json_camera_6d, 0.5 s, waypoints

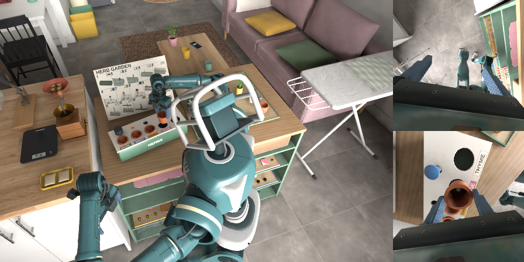R -178 -91 1426, 3 67 75, 83 40 -39, 59. L -297 286 929, 2 67 75, 31 -71 63, 110. Base. Camera 1174, -2 -67 -75
{"right": {"position": [-0.178, -0.091, 1.426], "rotation": [0.556, -0.630, 0.542, 0.831, 0.399, -0.388], "gripper": 0.059}, "left": {"position": [-0.297, 0.286, 0.929], "rotation": [-0.950, -0.224, 0.220, 0.313, -0.712, 0.629], "gripper": 0.110}, "base": [0.000, 0.000, 0.000]}

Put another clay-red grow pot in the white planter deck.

{"right": {"position": [-0.184, -0.080, 1.434], "rotation": [0.555, -0.629, 0.545, 0.832, 0.401, -0.384], "gripper": 0.054}, "left": {"position": [-0.297, 0.286, 0.929], "rotation": [-0.950, -0.224, 0.220, 0.313, -0.712, 0.628], "gripper": 0.110}, "base": [0.000, 0.000, 0.000]}
